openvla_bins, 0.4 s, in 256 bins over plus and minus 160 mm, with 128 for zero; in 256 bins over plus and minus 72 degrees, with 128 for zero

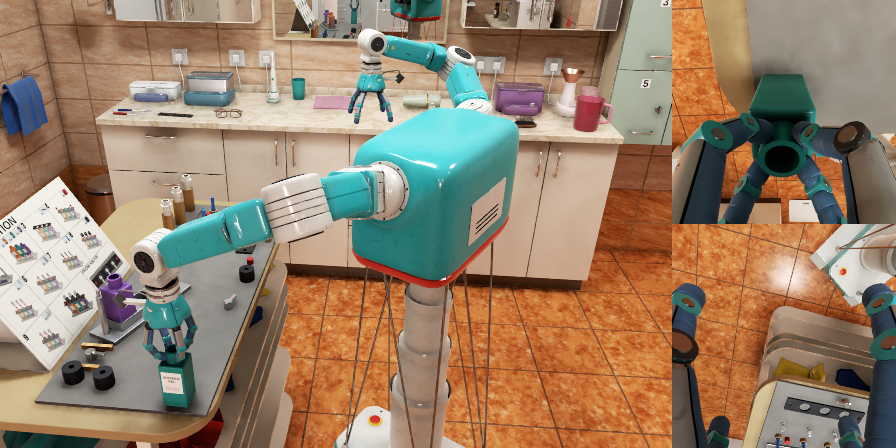R 104 -335 1812, 0 89 46, -59 37 -72, 126, tips 0 -73 123, 72 0 123, 0 72 123, -72 0 123. L -309 240 1127, 0 89 46, -62 -36 70, 24, tips 0 17 123, 19 0 122, 0 -21 123, -19 0 123. Base. Camera 868, 0 -88 -47

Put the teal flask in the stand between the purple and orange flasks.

128 128 128 128 128 128 255 128 128 128 128 128 128 128 128 128 128 128 128 123 107 128 128 135 132 18 128 126 127 125 128 125 128 131 125 130 128 126 128 128 128
